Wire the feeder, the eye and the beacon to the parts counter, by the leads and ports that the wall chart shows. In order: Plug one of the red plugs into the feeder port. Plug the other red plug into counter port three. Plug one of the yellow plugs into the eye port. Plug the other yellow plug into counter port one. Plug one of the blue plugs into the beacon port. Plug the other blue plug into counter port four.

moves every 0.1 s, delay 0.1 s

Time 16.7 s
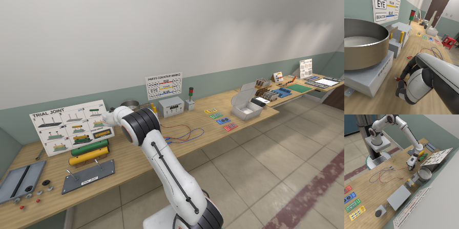C537 R428665424484594531589500545000t524552655i526580657m510564589r485561579l468560572e478562319

Rt502509495i502492495
Rt501506497i501494497
hold
hold
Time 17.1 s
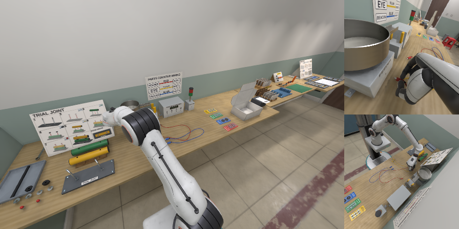C537 R428665424484593532589500546000t525552655i526580657m510564589r485561579l468560572e478562319

R498499506
R496498512
R495498513
R496498512500501500500
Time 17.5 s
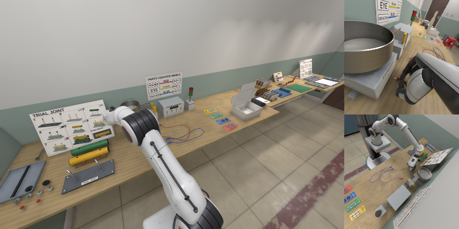C537 R426665428484593532589500546000t524552655i526580657m510564589r485561579l468560572e477565321

R497499511
R498499508t501507497
R498499507t501506497
R497499506
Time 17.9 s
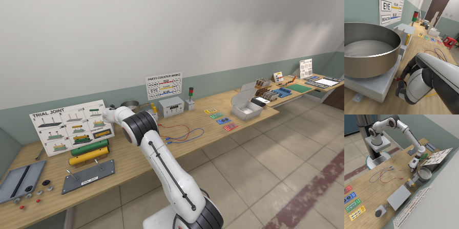C537 R425664432484593532589500545000t525552655i526580657m510564589r485561579l468560572e475569324

R499499503
Rt501507497
Rt501508496i501493496
Rt502509496i502492496
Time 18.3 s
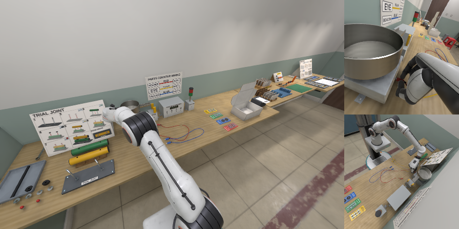C537 R424664433484593532589500545000t524552655i526580657m510564589r485561579l468560572e475570325

Rt502510495i502490495
Rt502512495i502489494
R500499501t502515493i502486492m500500501r500500501l501499501
Rt503522488i504480487
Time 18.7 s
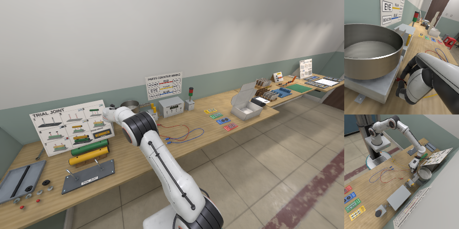C537 R424664433484593532589500545000t524553655i526580657m510564589r486561579l468560572e475570325

Rt504522488i505479487
Rt504523488
R500498501t504523487r500500499
R497498506m500500499
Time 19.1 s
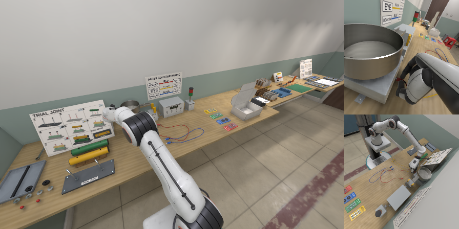C537 R424664433484593532589500545000t524553655i526580657m510564590r486561580l469559573e475570325

R493497510
R494497509
R496496506
hold
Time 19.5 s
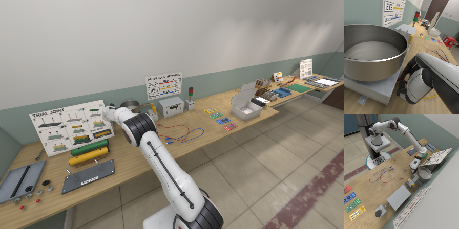C537 R423665435484594532590500544000t522554655i526580658m510564589r486561580l469559572e474573326

hold
R500497500
R501497496
R501497496
R501498497
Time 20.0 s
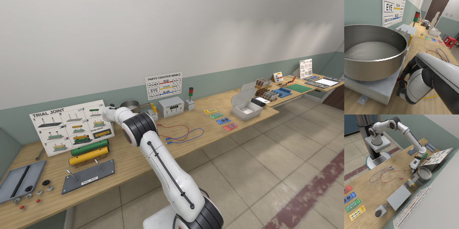C537 R423664434484593532589500545000t523554655i526580658m510564589r486561580l469559572e474571325

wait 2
Rt502511495i502488494
Rt499500500i500499500
Rt500499500i500501500
Rt500498500i500502500
R501499498t500497499i500502499
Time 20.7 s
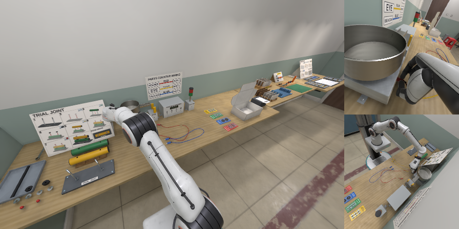C537 R423664434484593532589500545000t523553655i525581658m510564589r486561580l469559572e474571325

Rt500497500i500503500
Rt501493500i499508499m500499506r500498505l501498503
Ri499506499m500499508l501496505
Rt501496500i500503499m499501510r500496506l501498507
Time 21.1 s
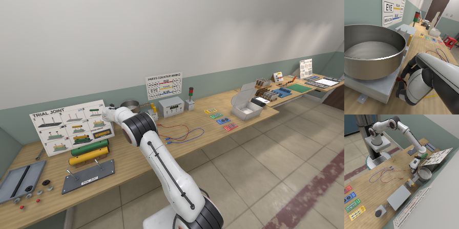C537 R423664434484593532589500545006t524547655i525588657m510563592r486559582l469558574e474571325

Rm499500509r500498507l501499505
R502494498i500499500m499499507r500499506
R503487496m500500503r500501505l500500502
R507482494498499500500m500500503r500500503l500500502
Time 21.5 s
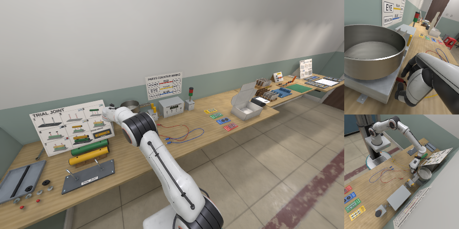C537 R423663433484593532589500545009t524545655i525589657m509562603r486557590l470556581e475569324

R512483494496496501500r500500503l500500502
R518485496493493501500l501500503
R523488498490490501500m500500501
R527491502489488502500
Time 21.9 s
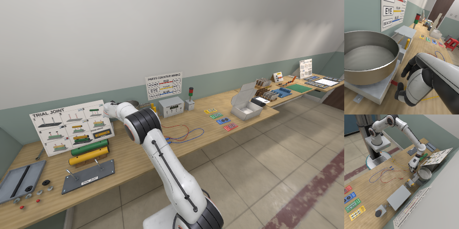C537 R429656431481595523586504552009t524545655i525589657m509562605r486557594l470556584e483561322

R528493504489487503500
R529494505490486504500
R529495506492485505500
R530496507494485505500
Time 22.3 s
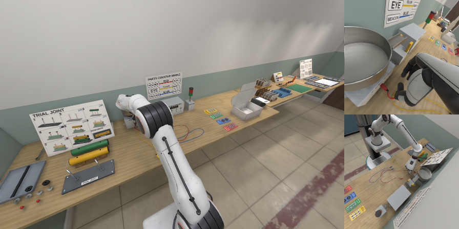C537 R440654432474597504572517567009t524545655i525589657m509562605r486557594l470556584e493555323

R531496507495484505500
R531498508497484505500
R532499508499483505500
R533500508501483505500
